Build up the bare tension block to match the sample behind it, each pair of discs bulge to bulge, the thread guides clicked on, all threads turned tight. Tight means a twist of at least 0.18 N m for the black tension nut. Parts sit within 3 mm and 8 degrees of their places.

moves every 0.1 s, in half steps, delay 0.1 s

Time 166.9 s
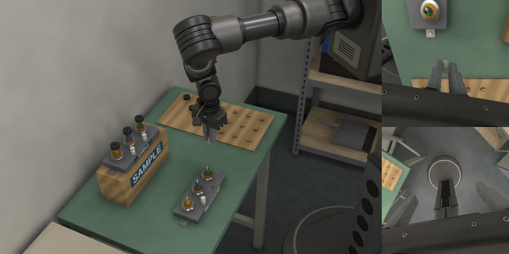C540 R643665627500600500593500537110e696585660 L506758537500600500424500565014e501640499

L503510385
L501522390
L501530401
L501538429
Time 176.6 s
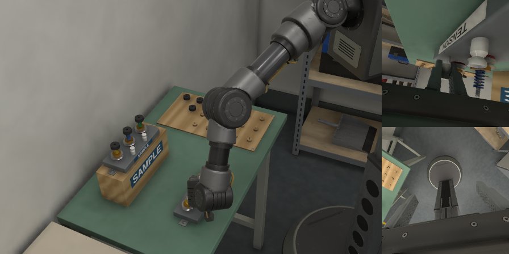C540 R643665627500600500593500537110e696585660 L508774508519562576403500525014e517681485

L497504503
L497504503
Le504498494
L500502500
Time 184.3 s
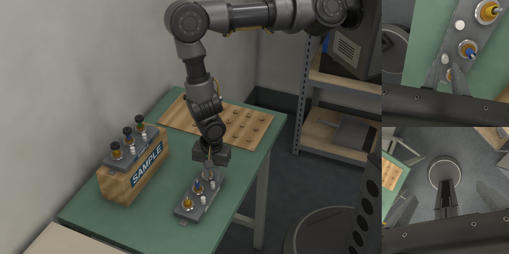C540 R642665627500600500593500537110e696585660 L506765505500600500406500533022e493636522

L490476584500484500500e504460533
L493492552e506476495
Le508486464
Le509492452
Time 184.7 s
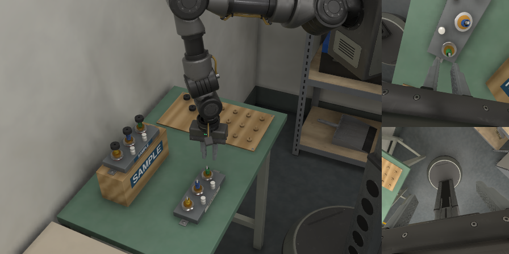C540 R643665628500600500593500537110e696585660 L504757519500600500403500525022e494626529

Le510496454
Le511498456
Le511496456
Le510502460
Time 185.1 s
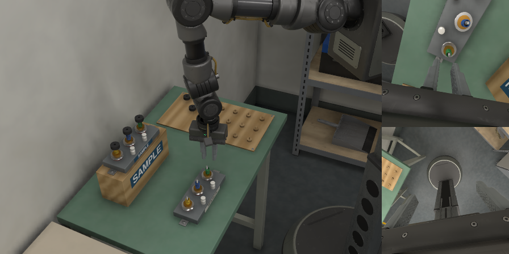C540 R643665627500600500593500537110e696585660 L505757518500600500403500525022e496625520

Le510500460
Le511502462
Le511500462
Le511504466
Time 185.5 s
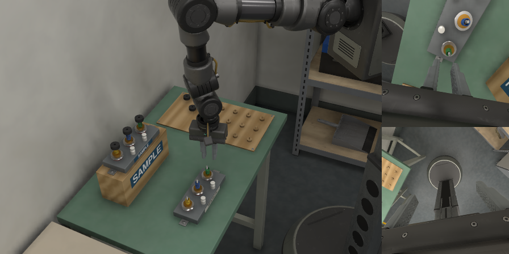C540 R642665627500600500593500537110e696585660 L504757518500600500403500525022e498625511

Le511506466
Le511504466
Le512508468
Le512506468
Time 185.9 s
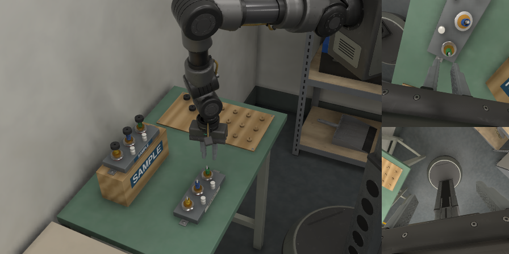C540 R643665627500600500593500537110e696585660 L505757518500600500403500525022e500626505

Le514510467
Le514510467
Le514512467
Le514512467
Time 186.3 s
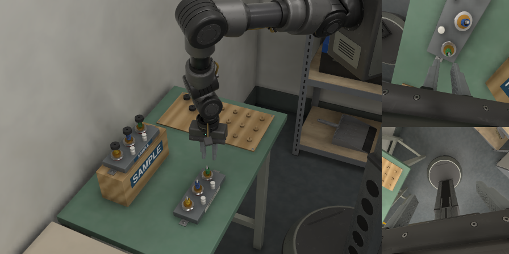C540 R642665627500600500593500537110e696585660 L504758518500600500403500525022e503628498

L498500501e513514470
Le515516469
Le516516468
L499498522500496500518e507522481
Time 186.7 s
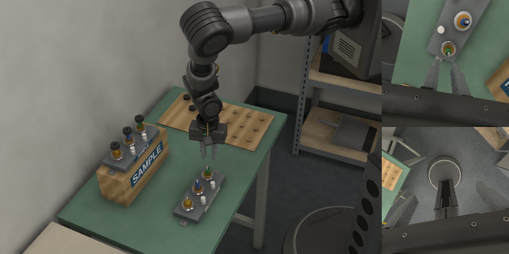C540 R643665627500600500593500537110e696585660 L504757518500600500403500525022e506631492

L492496565500486500500e489532509
L485498603500478500500e471546537
L485500621500476500500
L482500625500476500500
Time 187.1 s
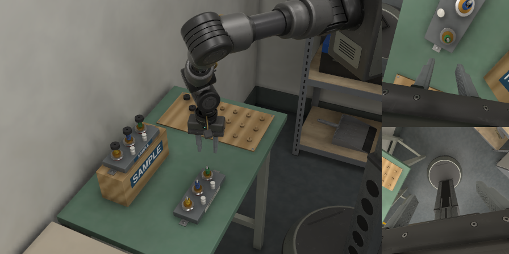C540 R643665627500600500593500537110e696585660 L503757529500600500402500517040e504637492

L485500621500478500500
L484500619500478500500
L485498617500478500500
L484500619500476500500
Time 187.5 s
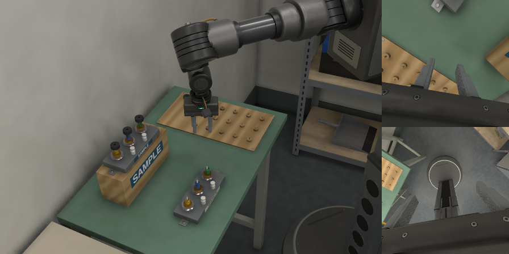C540 R642665627500600500593500537110e696585660 L499757553500600500400500501040e497648506

L484500619498478501500
L485502621498476501500
L484502619500474500500e488538604
L486506618500472500500
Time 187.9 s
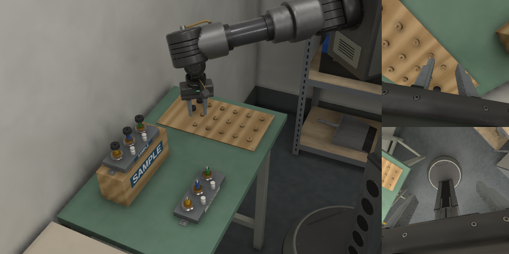C540 R642665627500600500593500537110e696585660 L496757577500600500401500485040e492659524

L484510619501468502500
L487526611500472500500
L485544603500484500500
L489556582
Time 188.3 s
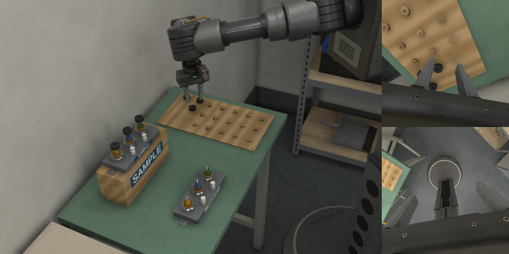C540 R643665627500600500593500537110e696585660 L493759598500600500406500467040e492666546

L494558549501500502500
L497546519
L499524503
L499506498501500502500
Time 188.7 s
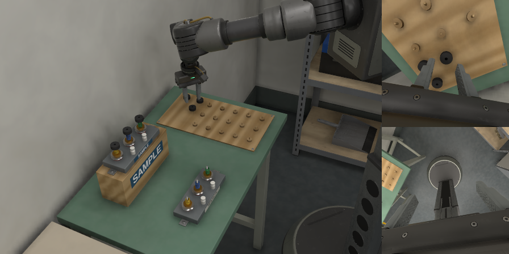C540 R642665628500600500593500537110e696585660 L491770613501600500407501463040e496674559

hold
hold
L500512500
L499526498
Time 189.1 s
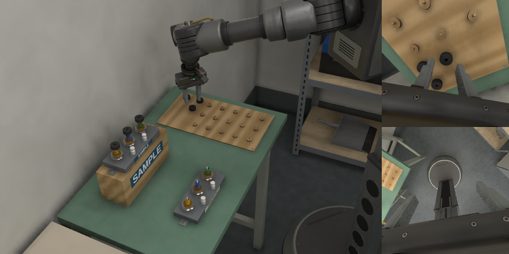C540 R643665627500600500593500537110e696585660 L491771612500600500407500463040e496674559

L501538497
L501542497
L502534499
L500522500
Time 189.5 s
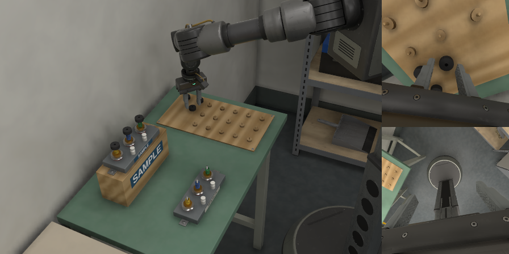C540 R643665627500600500593500537110e696585660 L491776612500600500407500463040e497678560

L501510502
hold
L500500500
L499498498500500500480
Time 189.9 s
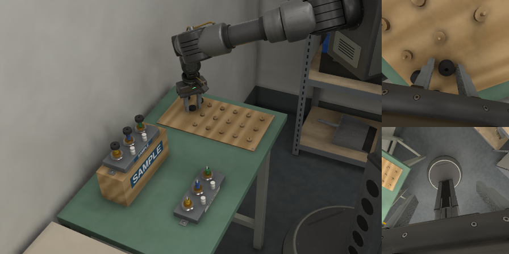C540 R643665627500600500593500537110e696585660 L491781612500600500407500463040e498680561

hold
hold
L501500502
hold
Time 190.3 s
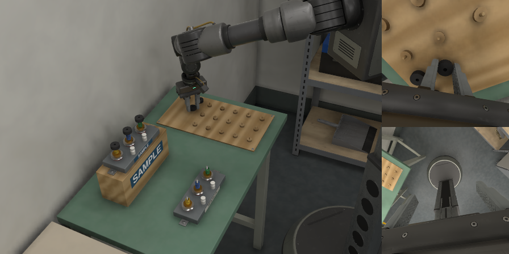C540 R642665627500600500593500537110e696585660 L491781612500600500407500463027e498679561

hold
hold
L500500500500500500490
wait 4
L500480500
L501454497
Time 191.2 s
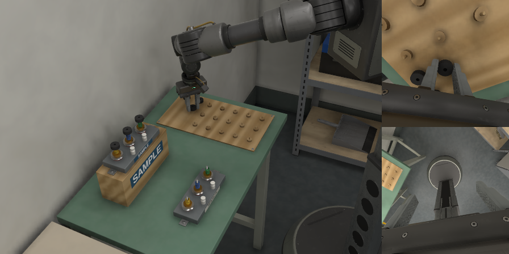C540 R643665627500600500593500537110e696585660 L491781612500600500407500463026e498680561

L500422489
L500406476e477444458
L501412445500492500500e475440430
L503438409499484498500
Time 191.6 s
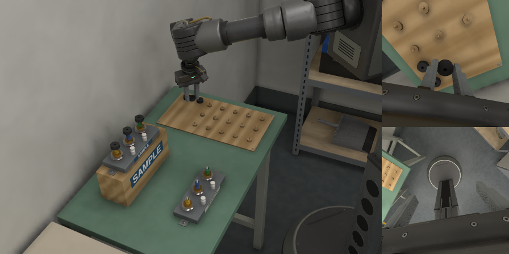C540 R642665627500600500593500537110e696585660 L491767610500600501407500463027e495672555

L503464386499478498500
L502482378499476498500
L504494378499474498500
L504498378499476498500
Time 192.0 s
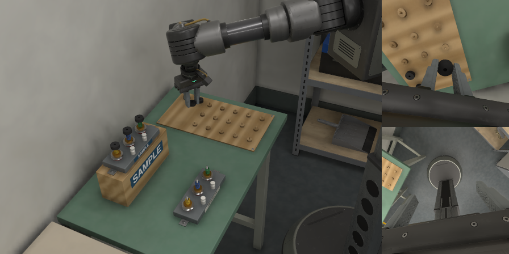C540 R643665627500600500593500537110e696585660 L491758590500600500413500451026e492663535

L504498378500478500500
L502498378500478500500
L500500379500478500500
L499500377499478498500
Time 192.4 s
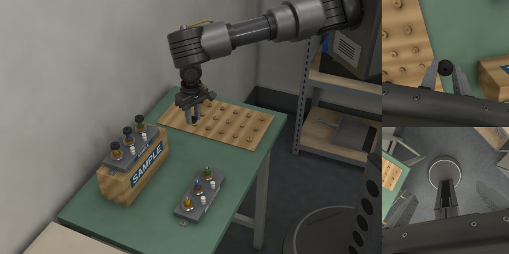C540 R643665627500600500593500537110e696585660 L492758566500600500422500437026e494654515

L497500376499478498500
L493500378502476499500e531444429
L491500379502476499500
L491498379500476500500
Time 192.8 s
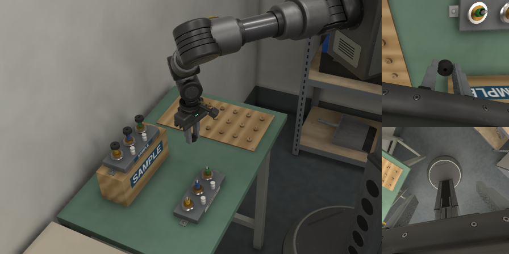C540 R642665627500600500593500537110e696585660 L491758541500600500433500426026e499643500

L491500379500478500500
L489500378500478500500
L487500379500474500500
L488502382500470500500
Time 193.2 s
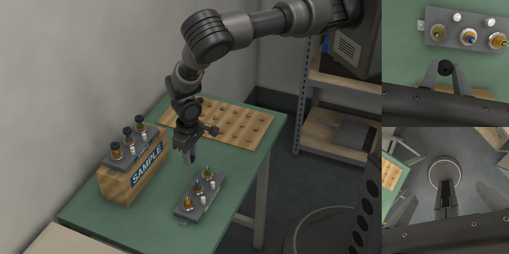C540 R643665627500600500593500537110e696585660 L489758514501600500448501415026e506634491

L490506381500474500500
L490512386498480501500
L493516411498488501500
L495520441e503518492
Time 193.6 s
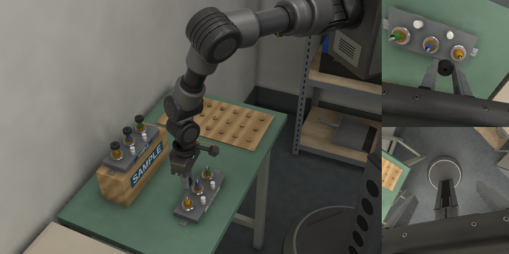C540 R643665627500600500593500537110e696585660 L487760493501600500461501408026e509631486

L497514473
hold
hold
hold
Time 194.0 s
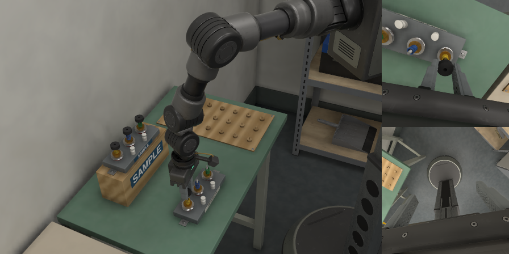C540 R642665627500600500593500537110e696585660 L487762485500600500464500407026e509633485

L502500499
hold
hold
L500506500
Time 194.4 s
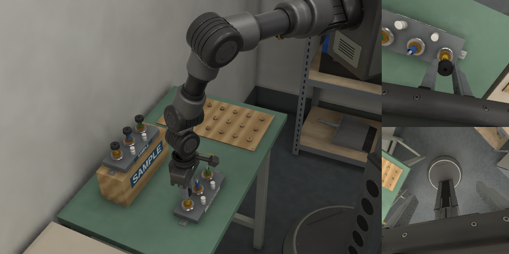C540 R643665627500600500593500537110e696585660 L487762485500600500464500407026e509633485

L500510500
L500512500
L502514499
L502516499
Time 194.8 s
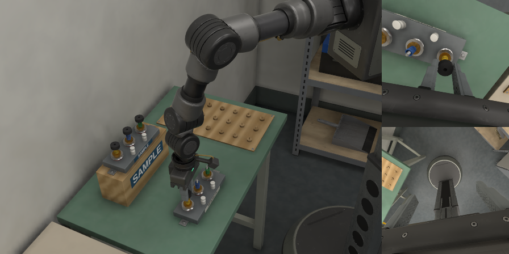C540 R643665627500600500593500537110e696585660 L487764485500600500464500407026e509635486

L500514500
L500508500
hold
hold
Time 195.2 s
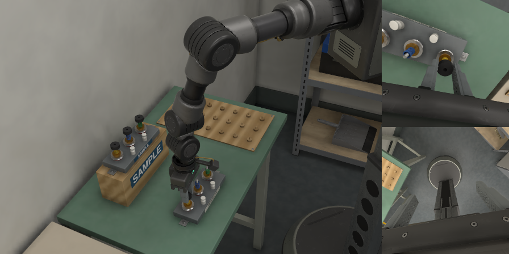C540 R643665627500600500593500537110e696585660 L487766485500600500464500407026e508637487

hold
L500504500500542500500
L500504500500586500500
L499504498500612500500
L499504498500614500500
